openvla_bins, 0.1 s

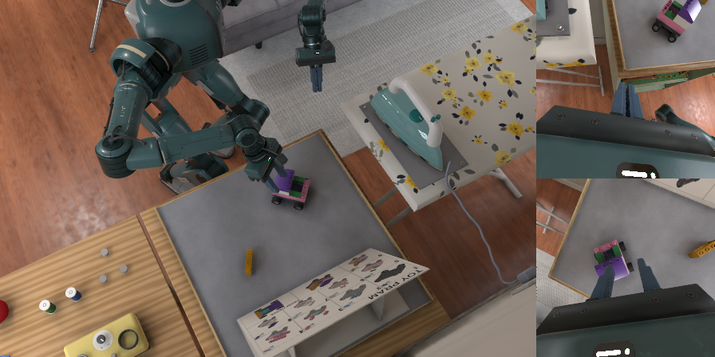R 28 7 1376, 41 58 71, -42 81 -42, 41. L 147 -273 1537, 10 91 40, -99 13 -7, 3. Base. Camera 1391, 1 -44 -90

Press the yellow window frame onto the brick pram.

123 139 124 126 135 140 88 128 128 128 128 128 128 15 128 128 128
